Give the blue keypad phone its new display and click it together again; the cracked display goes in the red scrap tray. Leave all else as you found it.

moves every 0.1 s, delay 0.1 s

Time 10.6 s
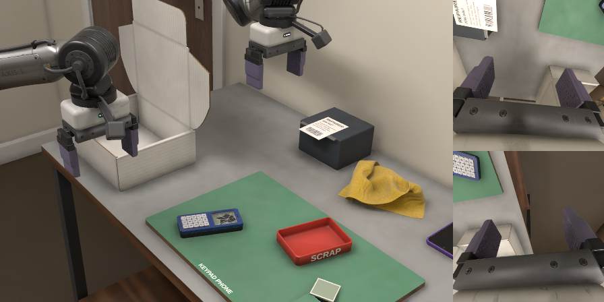C530 R451629462500600500421500438094e373595481 L526618522500600500421500439094e514600598

hold
B504500500
B513500500
B527500500
B540500500
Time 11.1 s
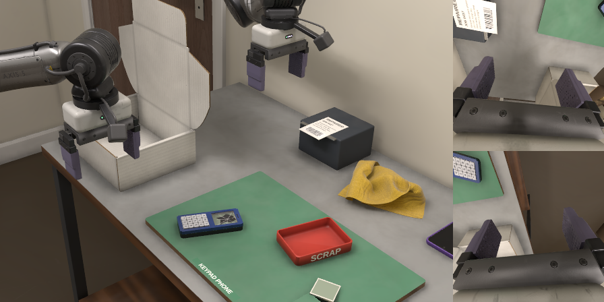C530 R453630460500600500421500438094e374595480 L527619520500600500421500439094e516600596

B550500501
B557500501
B561500501
B562500500
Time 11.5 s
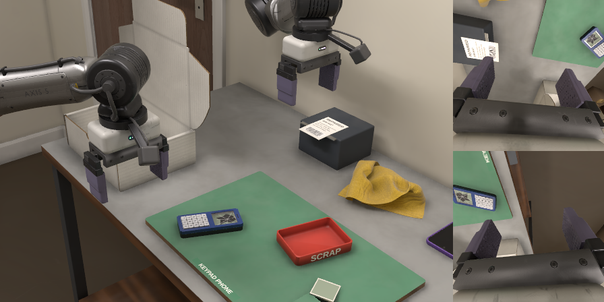C530 R465629444500600500421500438094e387595464 L540618504500600500421500438094e528600580

B561500500
B556500500
B548500501
B538500501
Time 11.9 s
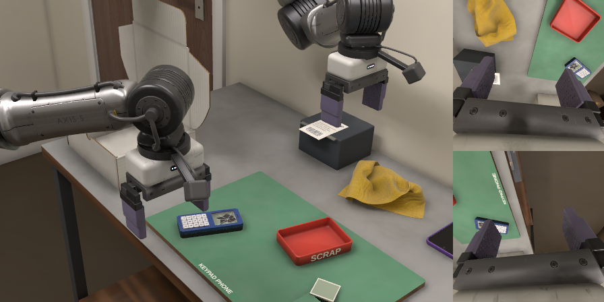C530 R484629421500600500421500438094e403595443 L558618481500600500421500438094e544600559

B526500500
B512500500
hold
hold
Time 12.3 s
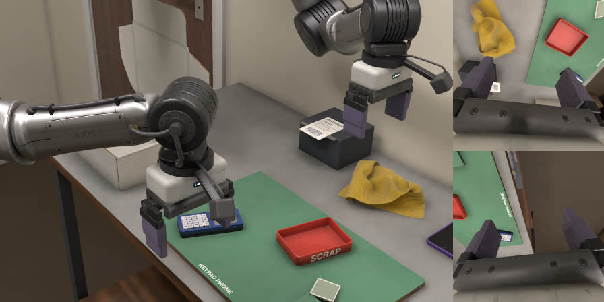C530 R490629413500600500421500438094e411595433 L564618473500600500421500438094e552600550

hold
hold
hold
hold
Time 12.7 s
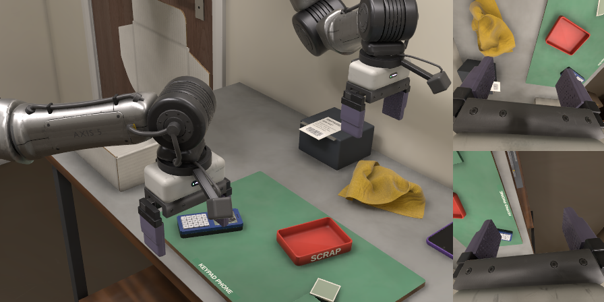C530 R489629414500600500421500438094e410595434 L563618474500600500421500438094e552600550

R499501503500498499460 L487510490500500500466e504497496
R499502506499496498460 L473520479e508493491
R498504511498493496460 L465526475e506493487
R498506517498490494500 L464526478500502500500e496499484
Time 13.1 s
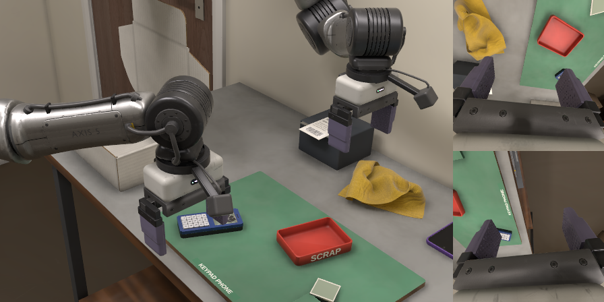C530 R489630416502600499424501435092e409595434 L556624468500600500421500438094e553599548

R497509524497486491460 L467523486500512500500
R496511529496483489460 L471519494499524501500
R495511532496482489460 L474516501500530501500
R496511533496481489460 L476514505500533500500
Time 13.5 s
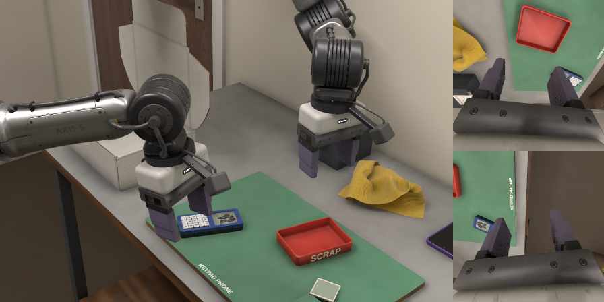C530 R487634426516599496441507420056e401597437 L543633463500600500409500459061e552599544

R496511532496480488460 L476513505500534500500
R496511532496480488460 L475514506500534500500
R496510533496481488463 L475514506500533500500
R496510533496481488500 L476514506500533501500
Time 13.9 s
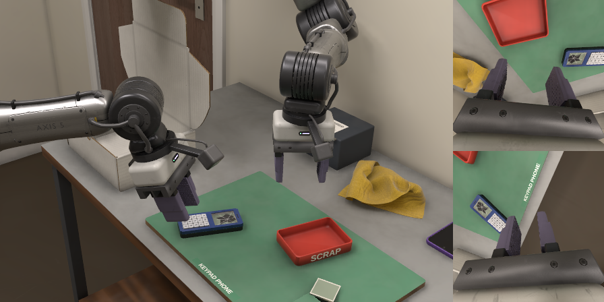C530 R486638441534594497468509406023e389598442 L532639466501600500400500508060e553598544

R495511534496481488500 L477513505500533501500
R495511533496481488500 L476513505500533500500
R495510533496481489500 L475514506500533500500
R496510533496481489500 L476514506500533500500
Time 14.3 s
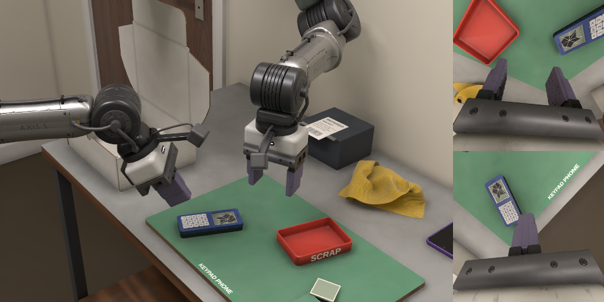C530 R483643455550586504498506400000e380597446 L521645468500600500417500555060e553597543

R502511530497484490500 L477514506500533500500
R508512524498487492500 L476513506500533501500e496501495
R514510516 L477513505500531501500e495502495
R517508507499498499500 L480511504500527500500
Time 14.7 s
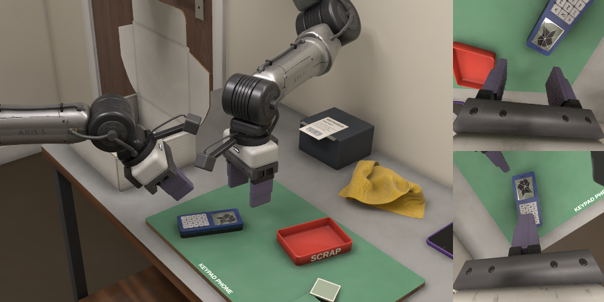C530 R485648467560579513521500402000e377597449 L511651471500600500453500588060e553597541

R514506503 L486508503500520500500
R509504501500500500500 L492505502500513500500
R504502501
hold
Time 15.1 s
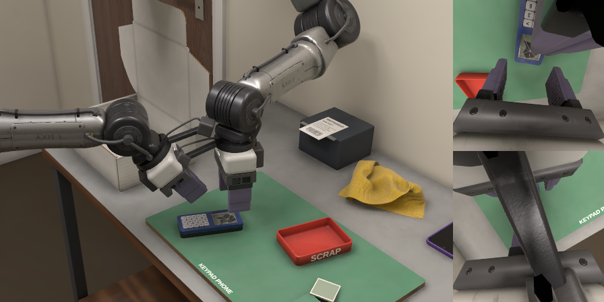C530 R490650469560579513521500402000e383601450 L506655472500600500477500597060e552597538

L500500500
hold
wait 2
Le495504505
Le485512512
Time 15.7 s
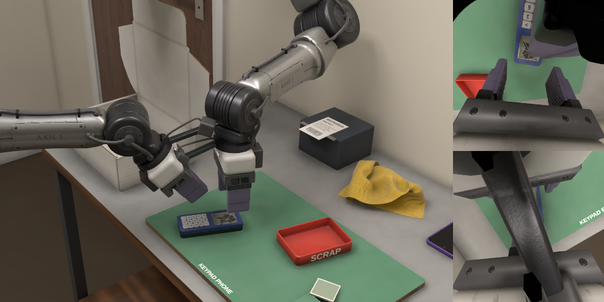C530 R490650469560579513521500402000e383601451 L506655472500600500478500598060e552597538

L499500500e478517516
Le475518516
L500500500e473517516
Le472515515
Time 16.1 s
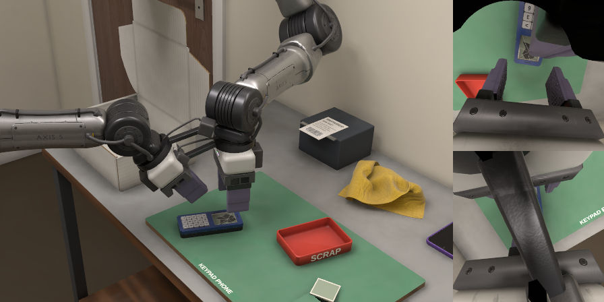C530 R490650469560579513521500402000e383601451 L505655472500600500478499598060e543603544

Le473513513
hold
hold
hold
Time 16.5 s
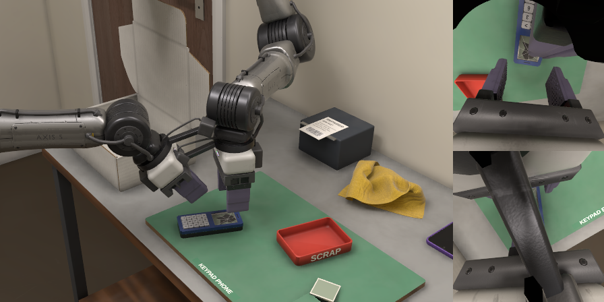C530 R490650469560579513521500402000e383601451 L505655472500600501478499598060e533609549

hold
hold
R502505500 L500505500500500500497
R505511501 L501511500500500500497
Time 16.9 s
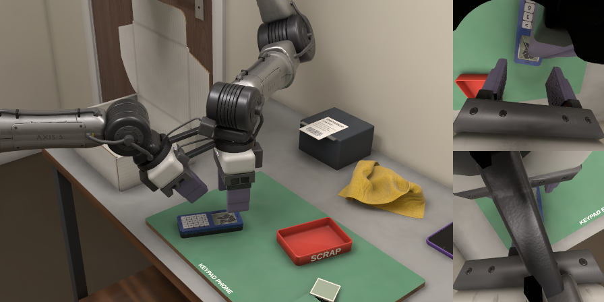C530 R490650469560579513521500402000e383601451 L505655472500600500478500598060e533609549

R508518502 L500519501
R509522502500499500500 L500523501
R506520501 L500520500
R503514500 L500513499
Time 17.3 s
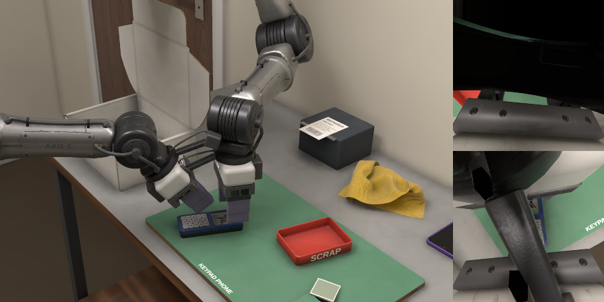C530 R493657469560579513522500402000e387603452 L505662472500600501478500598057e532609549

R500510500 L500506500
R500508501 L500502501499500500460
R500510501 L500501501499500500460
R501513501 L500500500500500500460
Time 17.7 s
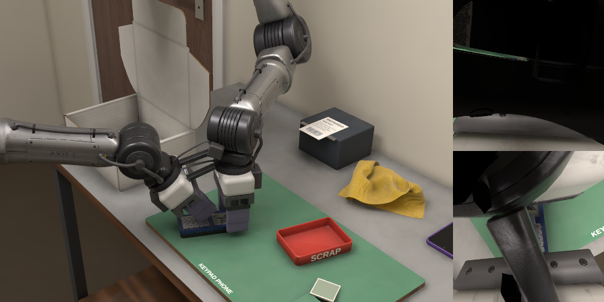C530 R494661469560579513522500402000e388604453 L505666472500600500478500598057e531609549

hold
hold
L502500501500500500460
L502500501500500500490
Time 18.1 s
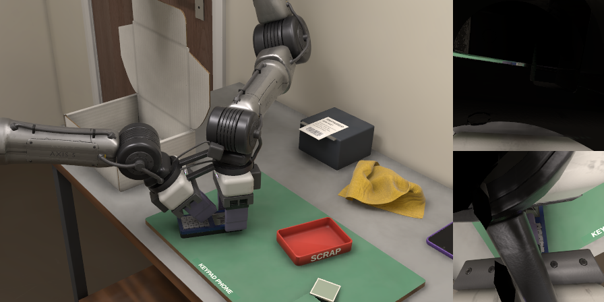C530 R494661469560579513522500402000e388604453 L505666472500600500478500598048e531609549

L502500501500500500490
L502499501500500500490
L502497501
L502494501e498501502
L502491500
L502490501
L501495501
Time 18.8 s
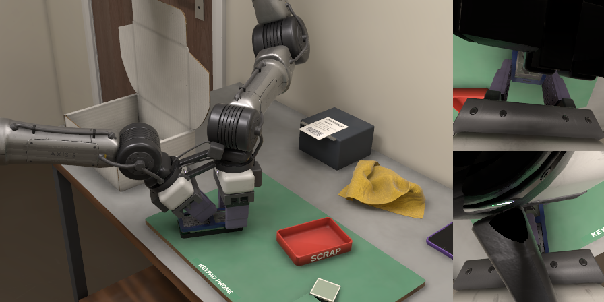C530 R494661469560579513522500402000e388604453 L505664472500600500478500598048e531609549

L500498501
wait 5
L500499502
hold
hold
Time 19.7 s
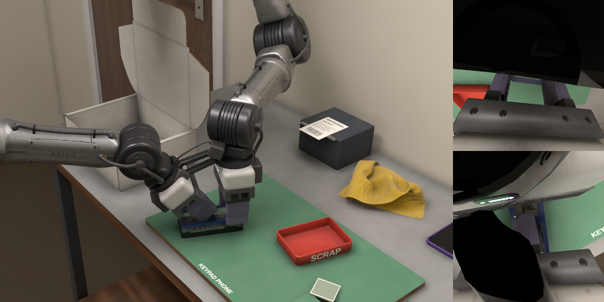C530 R494661469560579513522500402000e388604453 L505662472500600500478500598048e531609549

R500507501
R498500501
R491488499 L500496499500502500500
R485477497 L501493495500504500500
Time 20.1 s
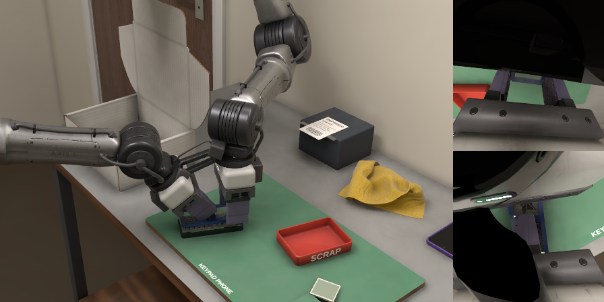C530 R494661469560579513522500402000e388604453 L506662472500600500478500598048e531610549

R485478495 L505494481500512500500
R489486496500500500540 L510498469500522500500
R494495498500500502540 L514500460500528500500
R497502499499500506540 L514501456500531500500
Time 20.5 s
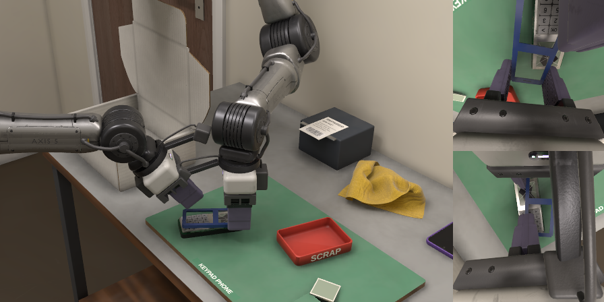C530 R488652468559580513522500402000e382600450 L508660463500600500503500600048e534607542

R498506500497500513540 L514500455500531500500
R497508500496500519540 L514500455499532500500
R496510499495500524540 L514500456499532500500
R495511499494500527537 L512501459500529500500
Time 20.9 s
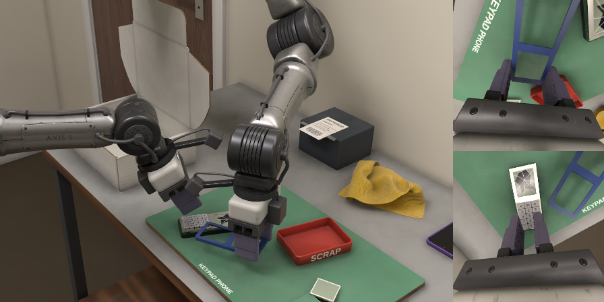C530 R487655468544589510522500402018e387601450 L514661446500600500543500590048e537598522

R495509499494500526500 L509508469500522500500
R496507499495500522500 L506516482499514500500
R496506500497500516500 L502518493
R497504500498500510500 L500515499500501500510
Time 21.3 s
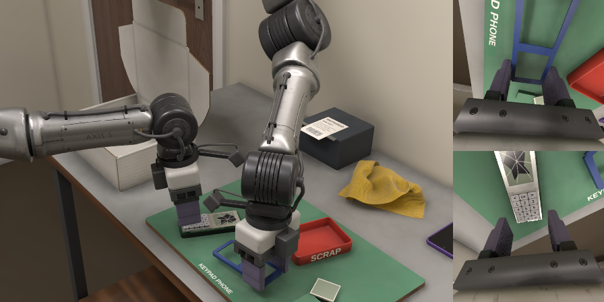C530 R485659467507600501522500402055e401604449 L518665432500600500571500571048e532590507

R498502500499500505500 L499508500
L500503501
hold
hold
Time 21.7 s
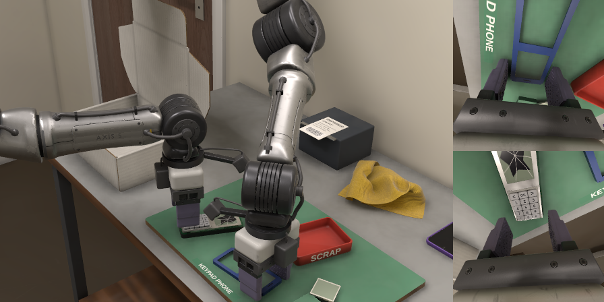C530 R484659467500600500522500402055e405605450 L518668431500600500571500571058e530590506

hold
L500499500
L500493500
L500487502500499501460
L497485514501491505460
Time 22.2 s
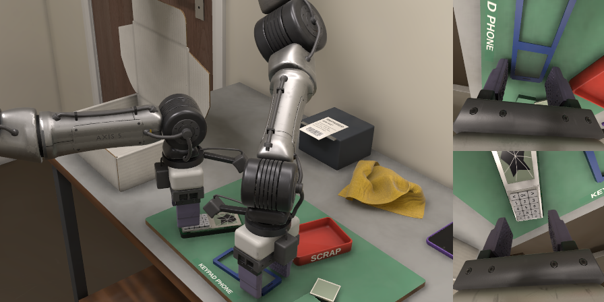C530 R484659467500600500522500402055e405605450 L518667432500600500571500571058e531590506

L492486529503481509460
L490489541504473512500
L488492545505469514460
R500500500 L488493547505468515460
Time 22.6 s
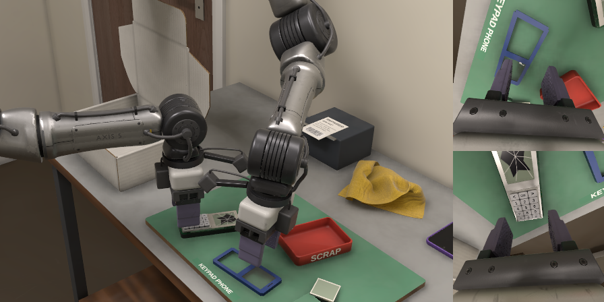C530 R484659467500600500522500402055e405605450 L515660445486599502546505589042e538596519

L487492546505469516463
L487492546505468516500
L487493544504469516500
L483496533503476518500
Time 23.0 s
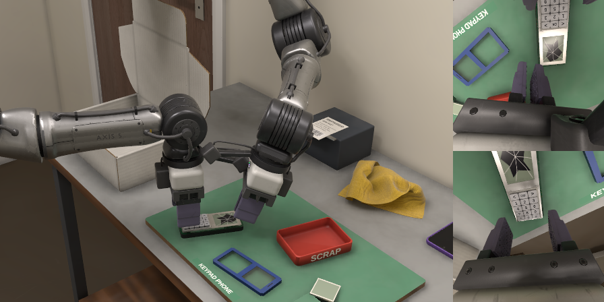C530 R484659467500600500522500402055e405605450 L509656464464593496499504600006e540605543

L480499519501484520500e483511532
L481501506499492517500
L485502501498498512500
L493502499499500507500
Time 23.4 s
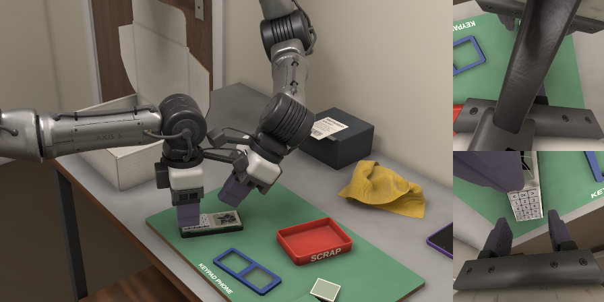C530 R484659467500600500522500402055e405605450 L502656471443581487478500598000e534609558

L498501499
hold
hold
hold
hold
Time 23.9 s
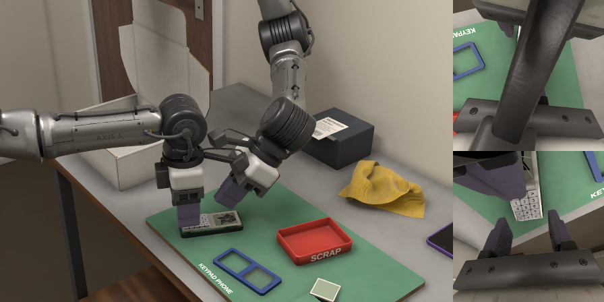C530 R484659467500600500522500402055e405605450 L500656471440579487479500598000e533610558

R500503500 L497502500
R500506500 L494505499
R500511500 L491510498
R500513500 L491513498
R500511500 L494512499
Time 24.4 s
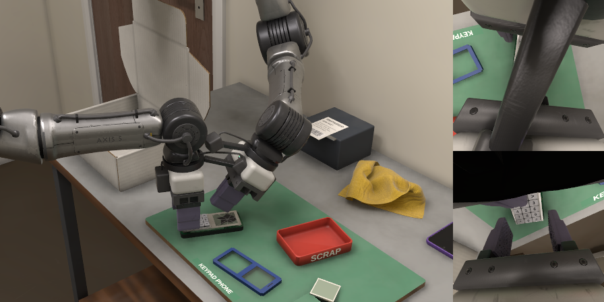C530 R484662467500600500522500402055e405605450 L498658471440579487479500598000e532610557

R500508500 L498509499
R500504500 L500507500
R500501500500500500460 L499507501
R500500500500500500460 L498510501
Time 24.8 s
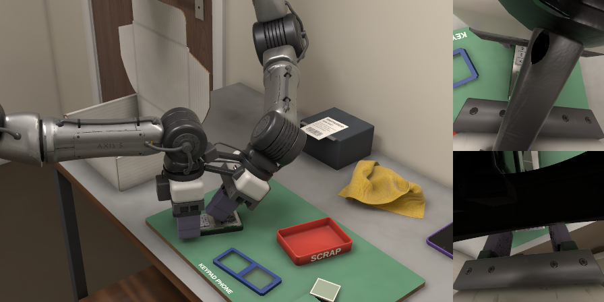C530 R484666467500600500522500402055e405606451 L497662470440579487479500598000e530611556

R499500500500500500460 L497514502
R498500500500500500460 L497514502
R498500500500500500460
R498500500500500500490
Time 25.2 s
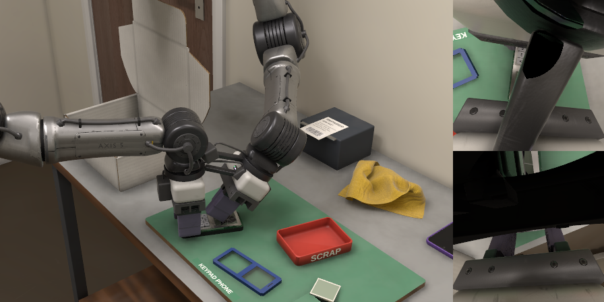C530 R485666467500600500522500402044e405605451 L497663470440579486479500598000e530611556

R498500500500500501490 L497514502
R498498500500500501490
R498497500500500500500
R498495500
R498493500
hold
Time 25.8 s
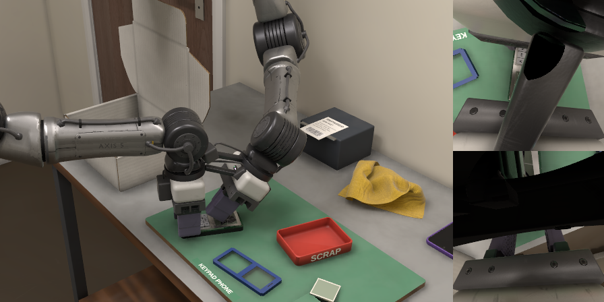C530 R485666467500600500522500402043e405606451 L497663470440579487479500598000e530611556

hold
hold
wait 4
R498499500
hold
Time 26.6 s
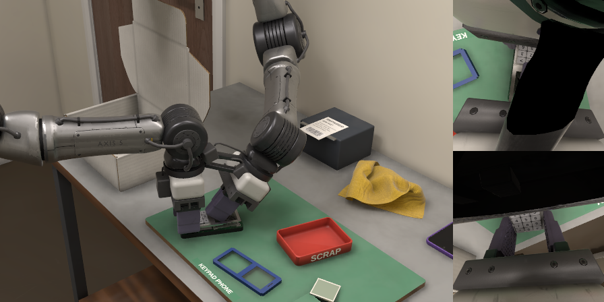C530 R484664467500600500522500402043e405605451 L497663470440579487479500598000e530611556

hold
hold
L498508502
R498499501 L499501502
R497495501500500501500 L503488502
